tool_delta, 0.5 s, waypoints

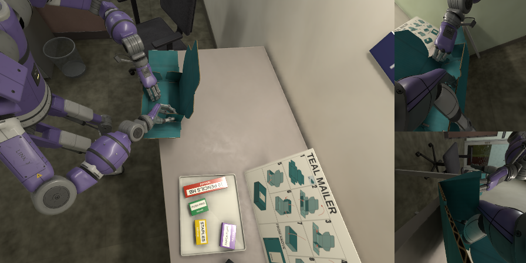R -46 765 417, 84 53 13, -17 2 99, 0, tips 14 41 124, 18 53 125, 2 52 126, -12 52 121. L -175 785 574, -6 99 10, -59 -12 80, 96, tips 16 12 123, 21 -106 124, 4 -109 125, -12 -107 121. Base. Camera 810, 8 91 41, 100 -9 0

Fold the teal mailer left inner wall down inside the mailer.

R506499504500497495500t505531485i502483492m503488494r501495498 L507501504498503488500t499500499i500501500m502505500r500500500 B500500500
